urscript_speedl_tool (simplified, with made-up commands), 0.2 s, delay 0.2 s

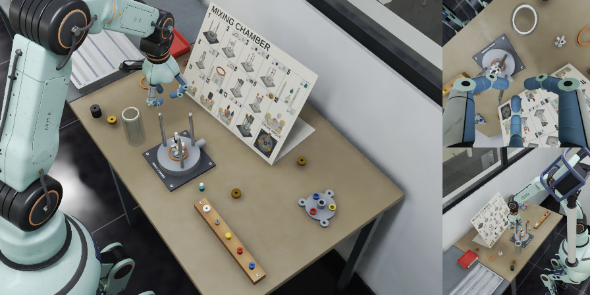R -166 1036 932, 0 100 -1, 46 1 89, 28, tips 0 -22 133, 19 11 133, -19 11 132. Base. Camera 1235, -1 81 59, 100 1 0

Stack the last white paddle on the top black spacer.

speedl(in_tool([0.174, 0.144, 0.156, 0.00, 0.00, 0.00]), a=5)
rq_move(204)
set_thumb([0.000, 0.000, 0.000])
set_index([0.000, 0.000, 0.000])
set_middle([0.000, 0.000, 0.000])
set_base([0.000, 0.000, 0.00])
